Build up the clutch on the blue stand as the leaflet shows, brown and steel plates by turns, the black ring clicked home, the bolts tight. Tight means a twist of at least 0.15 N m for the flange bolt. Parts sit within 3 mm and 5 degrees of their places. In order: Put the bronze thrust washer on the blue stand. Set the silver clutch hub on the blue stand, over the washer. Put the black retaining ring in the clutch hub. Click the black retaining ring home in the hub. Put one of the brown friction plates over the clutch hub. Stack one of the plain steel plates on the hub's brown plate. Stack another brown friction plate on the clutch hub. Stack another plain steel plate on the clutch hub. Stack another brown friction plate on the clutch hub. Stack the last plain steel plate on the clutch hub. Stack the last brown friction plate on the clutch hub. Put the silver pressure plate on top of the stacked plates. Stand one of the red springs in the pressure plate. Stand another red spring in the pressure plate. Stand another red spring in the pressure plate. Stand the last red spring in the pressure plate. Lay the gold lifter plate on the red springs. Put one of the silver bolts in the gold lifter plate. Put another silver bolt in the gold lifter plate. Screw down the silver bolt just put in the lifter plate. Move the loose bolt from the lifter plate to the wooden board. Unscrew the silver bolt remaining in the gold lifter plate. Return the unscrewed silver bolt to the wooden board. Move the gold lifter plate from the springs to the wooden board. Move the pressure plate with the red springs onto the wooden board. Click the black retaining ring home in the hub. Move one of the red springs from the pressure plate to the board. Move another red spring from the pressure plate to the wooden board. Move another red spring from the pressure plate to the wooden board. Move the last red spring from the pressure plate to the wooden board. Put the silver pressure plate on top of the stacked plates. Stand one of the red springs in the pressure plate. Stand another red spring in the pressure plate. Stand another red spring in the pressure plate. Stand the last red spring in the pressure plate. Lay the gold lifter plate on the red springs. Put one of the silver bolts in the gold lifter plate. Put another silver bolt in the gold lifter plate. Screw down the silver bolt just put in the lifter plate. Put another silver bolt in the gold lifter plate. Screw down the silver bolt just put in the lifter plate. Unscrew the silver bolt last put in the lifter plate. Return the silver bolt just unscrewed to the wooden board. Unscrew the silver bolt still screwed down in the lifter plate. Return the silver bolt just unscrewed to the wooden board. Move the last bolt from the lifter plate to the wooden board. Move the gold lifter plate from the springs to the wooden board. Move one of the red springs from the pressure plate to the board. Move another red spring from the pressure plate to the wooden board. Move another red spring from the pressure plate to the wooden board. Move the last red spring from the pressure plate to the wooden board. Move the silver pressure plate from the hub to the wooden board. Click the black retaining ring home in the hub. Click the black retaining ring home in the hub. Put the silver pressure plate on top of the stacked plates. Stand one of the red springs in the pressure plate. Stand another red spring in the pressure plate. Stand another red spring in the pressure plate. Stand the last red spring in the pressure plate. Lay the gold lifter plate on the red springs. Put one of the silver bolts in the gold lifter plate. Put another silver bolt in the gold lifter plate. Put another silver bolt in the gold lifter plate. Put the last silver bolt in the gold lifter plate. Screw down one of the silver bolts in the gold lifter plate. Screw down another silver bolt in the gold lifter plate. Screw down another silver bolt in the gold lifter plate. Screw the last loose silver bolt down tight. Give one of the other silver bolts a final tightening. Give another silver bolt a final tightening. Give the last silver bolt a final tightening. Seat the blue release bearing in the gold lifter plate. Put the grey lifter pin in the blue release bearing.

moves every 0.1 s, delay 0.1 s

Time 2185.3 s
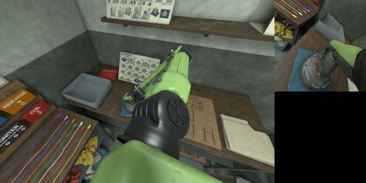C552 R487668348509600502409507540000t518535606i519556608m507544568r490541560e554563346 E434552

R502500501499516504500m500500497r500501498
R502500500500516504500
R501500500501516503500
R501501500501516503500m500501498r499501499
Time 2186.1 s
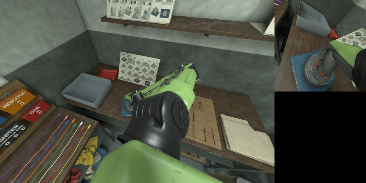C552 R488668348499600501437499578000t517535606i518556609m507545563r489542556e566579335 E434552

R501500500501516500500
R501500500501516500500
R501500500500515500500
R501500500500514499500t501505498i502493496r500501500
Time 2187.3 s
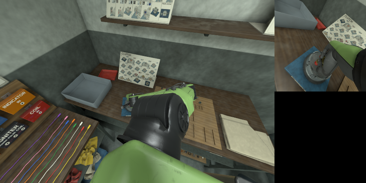C552 R488668348499600503471497596005t517533606i518561609m507545563r489542556e567597322 E434552

Rt500499501m500499507r501499506
Rm500500506r501499505
Rr500499504
hold
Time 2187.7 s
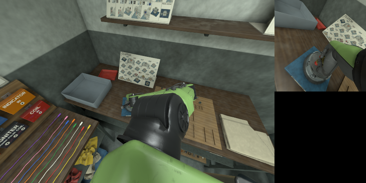C552 R488668348499600503471497596005t517533606i518562608m507543572r490541563e567597322 E434552

R500500500500499500500r500500501
R500500500500493500500r500500501
R500500500500487500500
R499500500500484500500
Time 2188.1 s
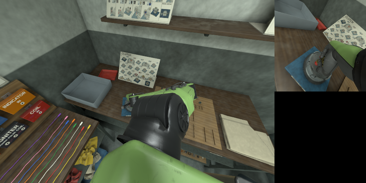C552 R488668348499600503467497594005t517532607i518562608m507543574r490540566e568595323 E434552

R499500500500484500500
R500500500499484500500
R500500500499484499500
R500500499499484499500
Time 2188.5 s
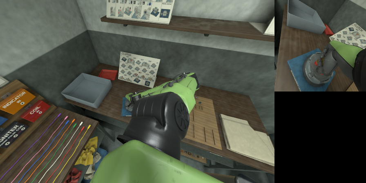C552 R488668348498600502445497584006t517532607i518562608m507543574r490540566e567584330 E434552

R500499499498485498500
R500499500499484497500
R499500500499484497500
R499500500500484497500
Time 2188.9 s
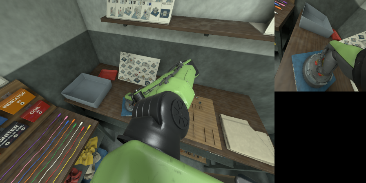C552 R488668348502600500427501568006t517532607i518562608m507543574r490540566e563573339 E434552

R500499500500484496500
R500499500501485496500
R499499500501485496500
R499500499501484496500
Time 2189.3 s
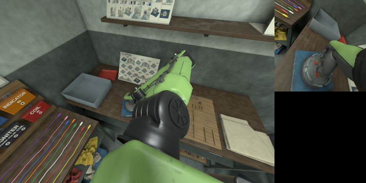C552 R488668348507600502413505549006t517532607i518562608m507543574r490540566e557566344 E434552

R499500499502485496500
R499499500502491497500
hold
R500500499
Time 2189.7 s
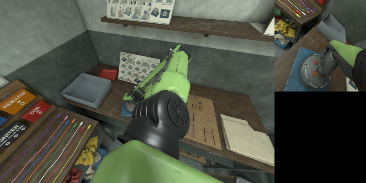C552 R488668348512599506405509531006t517532607i518562608m507543574r490540566e551561348 E434552

Rt500504500i500496500
Rt500505500i500495500
Ri500495500
Ri500495500
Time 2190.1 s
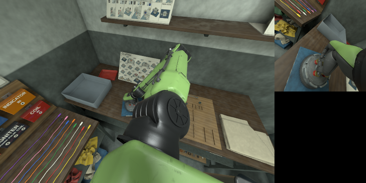C552 R488668348512599506405509531001t517535607i518559608m507543574r490540566e551561348 E434552

Ri500499500
Rt501499498i501497498
Rt501502497i501495497m500500498r500500497
Rt501505496i502493495m500500497
Ri501493496m500500497r500500497
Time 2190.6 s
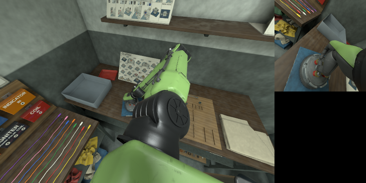C552 R488668348512599506405509531000t518535606i519557608m507543573r490540566e551561348 E434552

Rt500507497i501492496m500500497r500500497
R500500499500501500500m500500497
R500500500499507502500m500500497r500500497
R501500500498514504500m500500497r500501497
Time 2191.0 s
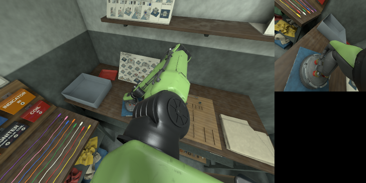C552 R488668348512599506406509532000t518536606i518556608m507544569r490540561e551561348 E434552

R502500500498517505500m500500497
R502500500498517505500m500500497r500501497
R501500500499517504500
R501501500500517504500m500501498r500501498
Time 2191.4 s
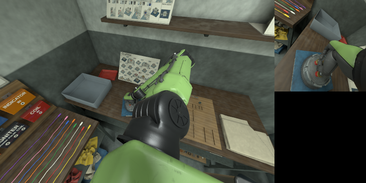C552 R488668348506600501415505552000t518536606i518556608m507544565r490541558e557566344 E434552

R501501499500517504500
R501500499501517504500
R501500500502518503500
R500500500502518502500
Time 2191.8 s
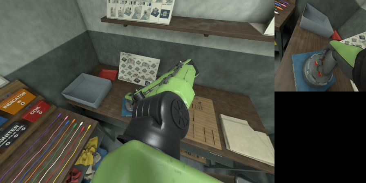C552 R488668348500600500431500572000t518536606i518556608m507545564r490542556e564575337 E434552

R500500500502517501500
R500500500501517501500
R500500500501517500500
R500500500500517500500
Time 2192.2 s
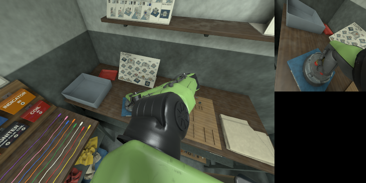C552 R488668348498600502452497588000t518536606i518556608m507545564r490542556e568588328 E434552

R500500500500517500500
R501500500500516499500t500505498i501493496m500500499r500501500
R501500500500510499500t500502499i500498499m500500499
R500500500500504500500t500499500i500501500m500500501r500499500
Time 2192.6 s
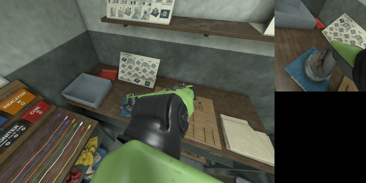C552 R488668348500600502475498597000t518536606i518556608m507545563r490542556e566600320 E434552

Rt500497500i500502500m500500501r500499500
Rt500496501i500504500
Rt500498500
Ri499503500m500499503r500499503
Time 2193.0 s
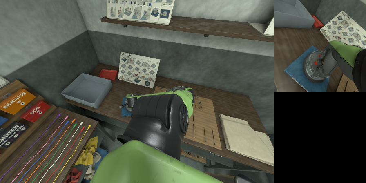C552 R488668348500600502479498598003t517534606i518558608m507545564r490542556e566601319 E434552

Rm500499506r500499505
Rr500498506
Rt500499500m499500506r500499506
Rm499500505r500500505
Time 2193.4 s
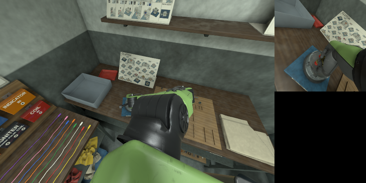C552 R488668348500600502479498598004t517533606i518561608m507543569r490540561e566601319 E434552

Rm500500502
Ri500500499m500500502
R500500500500499500500
R500500501501493500500
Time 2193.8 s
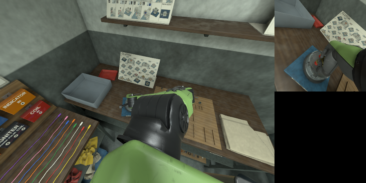C552 R488668348500600502479498598005t517532606i518562608m506543573r490540566e566601319 E434552

R500500501501486501500
R500500500500483501500
R499500500500483501500
R499500500500483500500
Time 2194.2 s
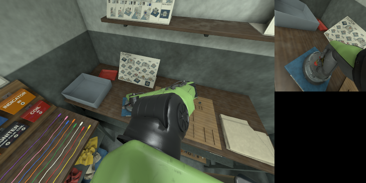C552 R488668349499600503462497593005t517532606i518562608m506543574r490540566e568593324 E434552

R499500499499483500500
R499501499499483499500
R499501500499483499500
R500500500498482498500
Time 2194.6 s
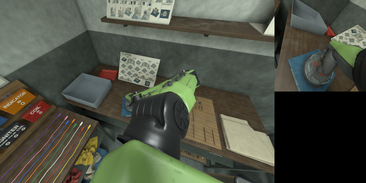C552 R488669348499600502440498580005t517532606i518562608m506543574r490540566e567582332 E434552

R500500500499482497500
R499500500499483497500
R499500499500484496500
R499500499500483496500
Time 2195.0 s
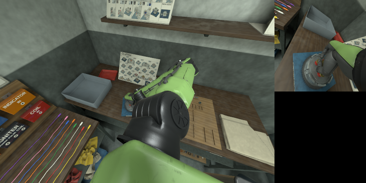C552 R487669348502600500421502561005t517532606i518562608m506543574r490540566e562571340 E434552

R499499500500483496500
R499499500501483496500
R500500500501484496500
R500500499501490498500
